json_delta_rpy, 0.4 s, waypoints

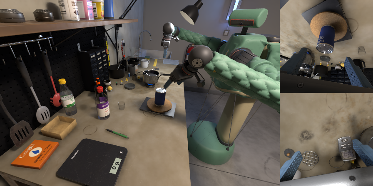R 632 111 219, 0 0 -100, 0 100 0, 110. L 545 649 202, 40 -41 -82, 71 70 0, 82. Camera 563 1293 506, 20 -84 -50, -97 -25 2

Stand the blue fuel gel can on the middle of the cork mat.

{"done": true}
